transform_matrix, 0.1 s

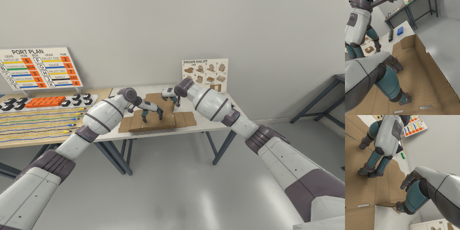R 865 -77 948, 44 -17 -88, 55 83 12, 46, tips 24 27 153, 30 93 154, 5 93 154. L 757 63 873, 1 -1 -100, -20 98 -1, 87, tips 21 -5 153, 30 -112 154, 6 -112 154. Base. Head -7 45. Camera 173 -10 1482, 70 -9 -71, -12 -99 0
right matrix: -0.709 0.552 0.439 0.865 0.539 0.825 -0.167 -0.077 -0.455 0.118 -0.883 0.948; gripper: 0.046; thumb: 0.024 0.027 0.153; index: 0.030 0.093 0.154; middle: 0.005 0.093 0.154
left matrix: -0.980 -0.200 0.007 0.757 -0.200 0.980 -0.007 0.063 -0.005 -0.008 -1.000 0.873; gripper: 0.087; thumb: 0.021 -0.005 0.153; index: 0.030 -0.112 0.154; middle: 0.006 -0.112 0.154
base: 0.000 0.000 0.000
head: -0.121 0.786

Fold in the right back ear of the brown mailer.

right matrix: -0.674 0.602 0.429 0.869 0.633 0.769 -0.084 -0.095 -0.380 0.215 -0.900 0.951; thumb: 0.022 0.025 0.153; middle: 0.005 0.092 0.154
left matrix: -0.980 -0.198 -0.003 0.757 -0.198 0.980 -0.005 0.063 0.004 -0.004 -1.000 0.863; gripper: 0.084; thumb: 0.023 -0.008 0.154; index: 0.030 -0.111 0.154; middle: 0.006 -0.113 0.155
